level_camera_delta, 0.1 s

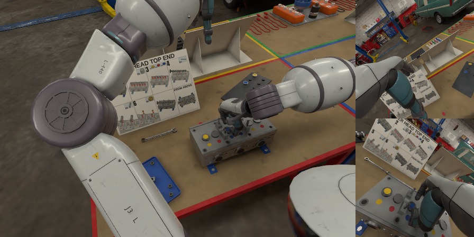R 143 632 519, 0 100 0, -33 0 95, 13, tips 24 34 133, 26 82 135, 9 54 89. L 44 314 687, 0 100 0, 33 0 -95, 119, tips 22 14 152, 30 -130 154, 6 -130 154. Base. Camera 752, -7 73 68, 100 9 0

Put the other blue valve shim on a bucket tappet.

R505475522501500499499t500500500i499500500m500500503 L500500500 B500500500
